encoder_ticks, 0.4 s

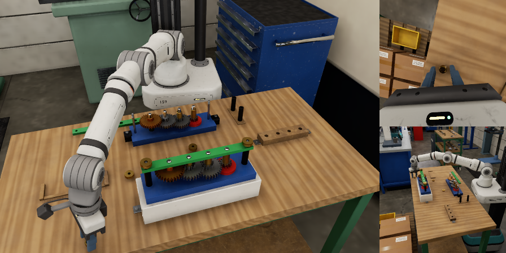R joints 17 70 34 -8 68 46, 804 -263 22, 9 -16 -98, -87 -49 0, 35. Torso joints 479. Base. Camera 1248 -50 724, -77 9 -63, 12 99 -1
2246,2850,2434,1957,2820,2568,35,479,0,0,2048

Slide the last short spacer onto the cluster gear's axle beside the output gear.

2246,2856,2432,1957,2816,2569,0,479,0,0,2048
